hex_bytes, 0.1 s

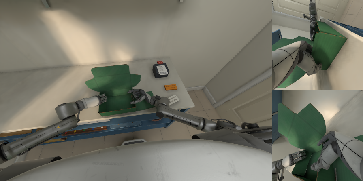R -39 598 344, -97 9 -24, -23 10 97, 50, tips 11 5 134, 18 96 136, 7 47 77, -11 44 69. L -260 626 341, 6 73 69, -96 22 -15, 15, tips 17 -39 130, 24 -71 133, 6 -70 133, -11 -75 130. Base. Head -8 56. Camera 1478, 0 83 56, 100 0 0

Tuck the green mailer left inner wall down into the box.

8008008008008008007A880A7EF7F780080080080080080080080080080580B8127BC7C583CFE980080080080080080080081C7FC800800800800800800800800
